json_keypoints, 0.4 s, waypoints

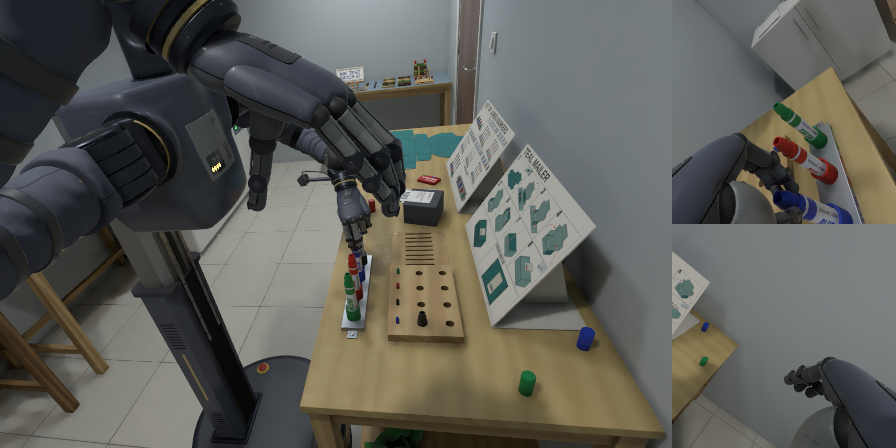R 409 -380 519, 0 0 -100, 100 0 0, 96, tips 15 -12 123, 21 106 124, 4 106 125, -13 107 122, -28 104 102. L 361 99 134, 12 -5 -99, -22 97 -8, 10, tips 16 -34 124, 24 -58 125, 6 -60 126, -10 -43 56, -22 -42 51. Base. Camera 475 -653 657, -17 84 -52, 98 12 -13
{"right": {"points": [409.1, -380.2, 639.3, 351.2, -380.2, 519.2, 467.2, -380.2, 519.3], "thumb": [15.0, -12.0, 123.1], "index": [21.1, 105.6, 124.2], "middle": [4.0, 106.3, 125.3], "ring": [-12.5, 106.7, 121.6], "little": [-28.2, 104.4, 102.2]}, "left": {"points": [347.0, 105.2, 253.3, 357.6, 113.2, 133.1, 364.4, 84.1, 135.5], "thumb": [15.5, -33.9, 123.9], "index": [23.8, -58.2, 124.9], "middle": [6.2, -59.6, 125.5], "ring": [-10.4, -42.5, 56.0], "little": [-21.8, -41.6, 50.7]}, "base": [0.0, 0.0, 0.000]}

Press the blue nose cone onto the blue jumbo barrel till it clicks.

{"right": {"points": [410.0, -380.1, 638.8, 352.0, -380.1, 518.8, 468.0, -380.1, 518.8]}, "left": {"points": [346.7, 105.9, 239.0, 357.8, 109.7, 119.2, 362.3, 90.3, 120.6], "thumb": [16.9, -54.2, 116.6], "index": [21.8, -50.2, 121.8], "middle": [6.0, -48.7, 120.4], "ring": [-10.6, -42.2, 56.2], "little": [-21.4, -41.5, 50.6]}, "base": [-0.1, 0.0, 0.000]}
